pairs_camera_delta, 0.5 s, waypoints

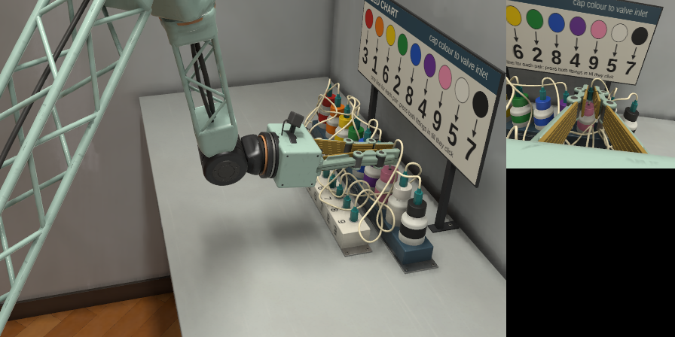R 268 -30 1186, 96 -2 26, 24 52 -82, 14. Base. Camera 1630, -1 -84 -54

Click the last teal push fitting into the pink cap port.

position x=+1 y=+18 z=+12 rotation rx=+0.1 ry=+0.2 rz=-0.2 grip=-14 | base forward=+0 left=+0 turn_left=+0.0
